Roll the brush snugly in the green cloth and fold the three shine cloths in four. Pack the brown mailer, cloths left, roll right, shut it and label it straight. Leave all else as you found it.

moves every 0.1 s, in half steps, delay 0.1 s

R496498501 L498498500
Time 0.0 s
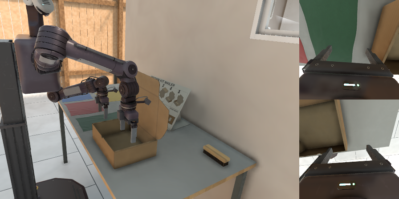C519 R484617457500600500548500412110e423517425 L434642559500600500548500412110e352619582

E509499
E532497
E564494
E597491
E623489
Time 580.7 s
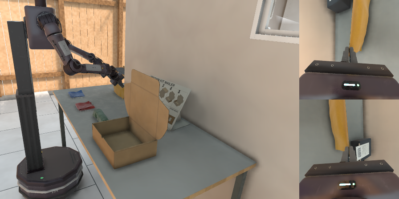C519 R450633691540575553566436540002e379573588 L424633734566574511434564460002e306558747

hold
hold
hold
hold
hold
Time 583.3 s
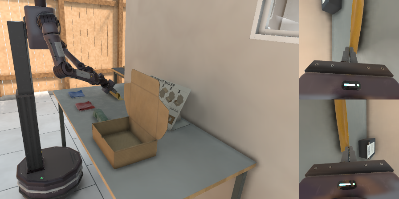C519 R435645683550563560556424533002e367576576 L410645725576563517444576466002e297563743

R478518486 L478520486503500495500
R480518487502500496500 L480518487
R480520487 L478520486502500496500
R479518489501500498500 L479518489
R482518488 L481518490
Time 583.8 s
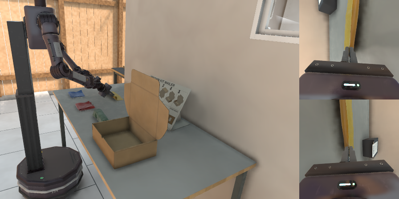C519 R430651679552560561553422532002e364577574 L404652722578560518447578468002e295566740

R482518490 L482518490
R482516490 L485516490
R485514490 L485516490
R487514491 L485514490
R486512492 L486512492
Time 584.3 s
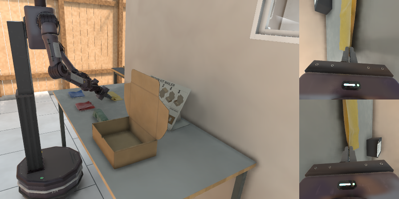C519 R426656677552560561553422532002e362577574 L400656719578560518447578468002e294568737

R491506495
hold
hold
hold
hold
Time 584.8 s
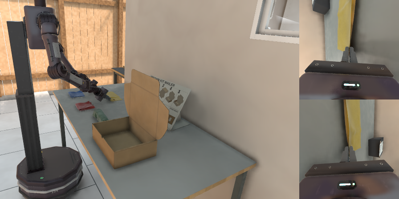C519 R424658676552560561553422532002e361577574 L399658719578560518447578468002e294568737

R501500498
R503500499 L500500500
hold
hold
hold
R496496498500500500510 L498494499500500500508
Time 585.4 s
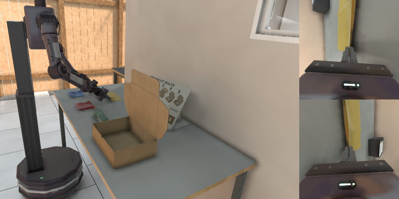C519 R425658676552560561553422532002e361577574 L399658719578560518447578468002e294568737

R496494498500500500520 L498492499500500500519
R496494498 L498492499
R496494500 L498494499502500501500
L499494497
hold
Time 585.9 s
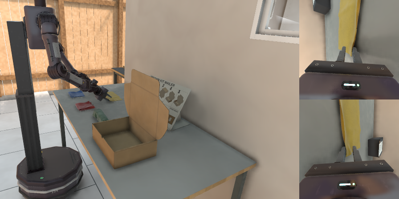C519 R424657676552560561553422532022e361577573 L399656719578560519447578468021e293568737

hold
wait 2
R487494491 L486498492
R475492484500500500503 L474496486497500501503
R474490481497500501500 L470492484496500503500
R481484485495500504507 L475486487497500505507
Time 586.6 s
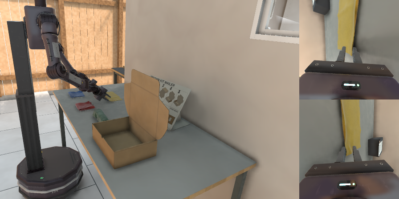C519 R421656674552561560554422533022e359577570 L395656717577561518446578467021e291567739

R490476485495500509500 L484478496495500509500
R500470484492500514505 L488470505491500513510e490470535
R504464484490500518500 L487464511489500517500
R507460483490500518505 L485460515490502518505
R508464481488500518500 L489462517490502519500
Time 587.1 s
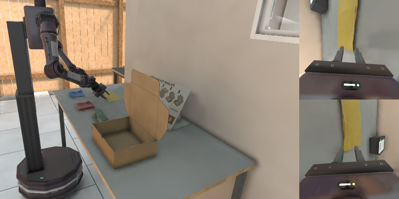C519 R420648670544570556562431538039e362573563 L391649717570571513438568462038e286559747

R511468483487500520504 L492470519487500520504
R518474487489500521500 L498474524487500520500
R525478491489500521504 L502476526489500521504
R529480493488500518500 L507480529489500521500
R529482493489500517503 L507484529488500518503
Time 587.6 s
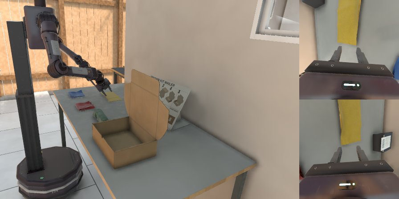C519 R426641666530583547574449544047e369572566 L391641724555583504426551455047e287553752

R526486494491500516500 L506486526490500515500
R522488496492500514500 L506488522493500512500
R513492498 L502492513495500509500
hold
R497500496499500502500
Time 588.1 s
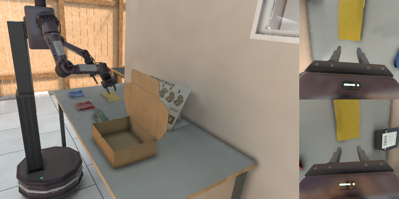C519 R432638666520589541579460547050e373573572 L393638730545589498421539452050e291552753

hold
hold
hold
hold
L501500498
